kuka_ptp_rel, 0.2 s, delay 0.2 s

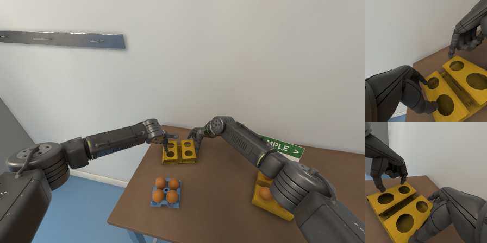R joints 69 9 -69 46 80 -49 6, 675 16 59, -16 32 -93, 89 46 0, 60, tips 13 -10 103, 13 89 104, 5 37 63, -8 33 55, -18 33 51. L joints 76 33 -89 81 47 -57 72, 653 133 56, 3 -16 -99, -99 -16 -1, 28, tips 13 -11 105, 13 -67 105, 5 -37 63, -8 -34 56, -18 -33 50. Torso joints 733. Base. Camera 143 9 569, 81 8 -58, 10 -100 0

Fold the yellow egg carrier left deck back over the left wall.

R: PTP_REL {A1 -0.16, A2 -1.72, A3 0.95, A4 -3.50, A5 1.13, A6 -0.04, A7 -3.51}
R: GRIP(60.0)
L: PTP_REL {A1 -0.58, A2 -0.66, A3 -0.14, A4 -0.84, A5 -0.62, A6 0.33, A7 0.19}
L: GRIP(28.8)
